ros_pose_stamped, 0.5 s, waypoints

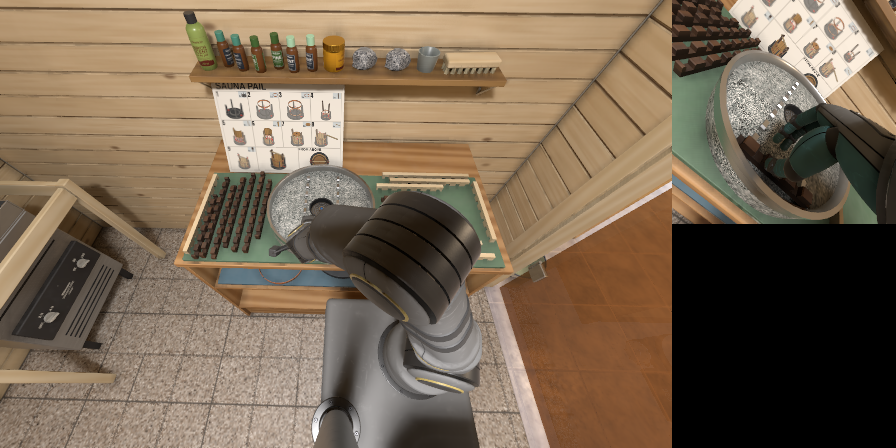R 351 246 87, 4 2 -100, 100 3 4, 20, tips 13 23 104, 20 56 106, 6 55 105. Base. Head 2 58. Camera 7 162 719, 53 2 -85, 3 -100 0
pose: {position: {x: 0.3510, y: 0.2458, z: 0.0875}, orientation: {x: 0.696, y: 0.718, z: 0.019, w: 0.008}}
gripper: {position: 0.0201}
thumb: {thumb_x: 0.0126, thumb_y: 0.0228, thumb_z: 0.1042}
index: {index_x: 0.0197, index_y: 0.0557, index_z: 0.1058}
middle: {middle_x: 0.0058, middle_y: 0.0553, middle_z: 0.1052}
base: {forward: 0.0000, left: 0.0000, turn_left: 0.000}
head: {pan: 0.032, tilt: 1.018}

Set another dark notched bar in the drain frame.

pose: {position: {x: 0.3984, y: 0.3274, z: 0.1075}, orientation: {x: 0.453, y: 0.890, z: -0.045, w: -0.024}}
gripper: {position: 0.0196}
thumb: {thumb_x: 0.0126, thumb_y: 0.0238, thumb_z: 0.1041}
index: {index_x: 0.0197, index_y: 0.0558, index_z: 0.1058}
middle: {middle_x: 0.0057, middle_y: 0.0548, middle_z: 0.1053}
base: {forward: 0.0001, left: -0.0001, turn_left: 0.000}
